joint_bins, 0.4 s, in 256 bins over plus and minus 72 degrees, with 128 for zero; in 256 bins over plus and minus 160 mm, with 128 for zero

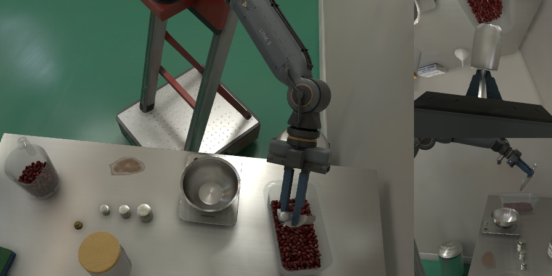R joints -80 50 52 -45 43 -98, 323 897 286, 58 52 -62, -47 84 27, 16. Torso joints 683. Camera 659 1049 1205, -30 -40 -86, -79 62 -1

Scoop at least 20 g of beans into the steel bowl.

125 131 140 96 113 138 1 128
